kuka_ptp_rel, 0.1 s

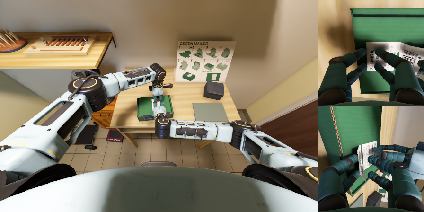R joints 40 23 -87 111 -14 -82 84, 455 4 976, 81 10 -57, 57 7 82, 17, tips 19 -31 131, 19 2 125, -19 0 124, -19 -30 130. L joints 75 4 -96 54 81 -75 59, 537 9 950, 1 0 -100, -99 -11 -1, 16, tips 18 15 131, 19 -17 131, -19 -16 131, -19 15 131. Torso joints 838. Base. Head 0 58. Camera 119 0 1524, 53 0 -85, 0 -100 0

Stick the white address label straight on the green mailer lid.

R: PTP_REL {A1 -0.17, A2 0.07, A3 -0.16, A4 0.22, A5 -0.30, A6 -0.18, A7 0.12}
R: GRIP(17.5)
L: PTP_REL {A1 0.79, A2 0.85, A3 -0.50, A4 2.19, A5 0.43, A6 -0.15, A7 1.28}
L: GRIP(21.7)
